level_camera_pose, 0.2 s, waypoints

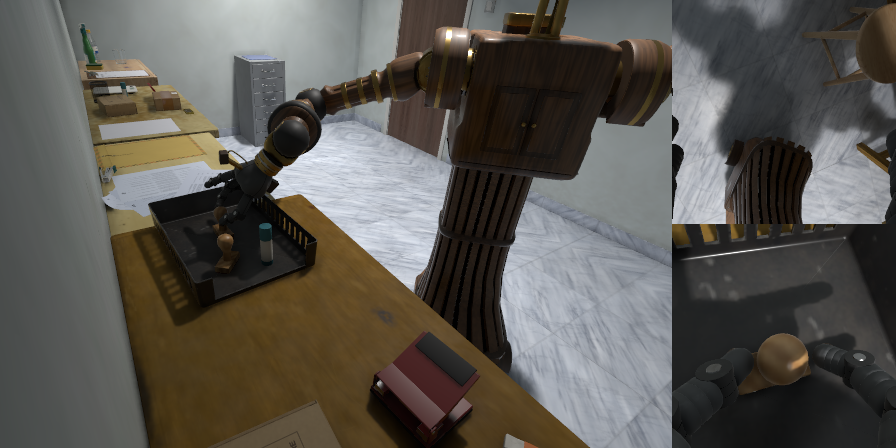R -239 426 748, -67 73 -8, -37 -24 90, 36, tips 0 -28 144, 23 86 142, 0 26 146, -23 92 138. L 773 238 552, -17 95 -25, -97 -21 -14, 126, tips 0 76 145, 23 -74 147, 0 -74 147, -23 -74 147. Camera 1285, 2 51 86, 100 -5 0
R440607437433573492463476590036t500500500i500500500m500500500r500500500 L693560388483595475403479486126t500500500i500500500m500500500r500500500

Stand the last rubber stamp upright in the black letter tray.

R440607437433573492463476590040t500499500i500512491m500502500r500505496
